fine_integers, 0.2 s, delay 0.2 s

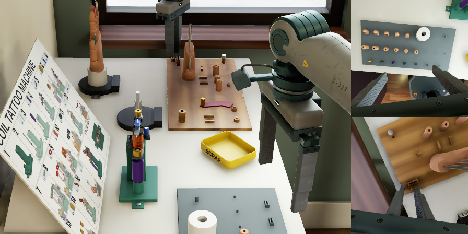R 493 -663 44, 0 1 -100, 69 73 1, 27. L 527 194 178, 0 0 -100, 0 -100 0, 128. Base. Camera 914 925 767, -23 -83 -50, -97 25 1
49309,-66328,4357,-11574,-29131,-136,2714,52749,19413,17802,-31395,-19,32,12800,0,0,0

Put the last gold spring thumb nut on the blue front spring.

49281,-66469,4336,-11517,-29200,-44,2714,52746,19441,17796,-31413,-20,35,12800,2,0,0
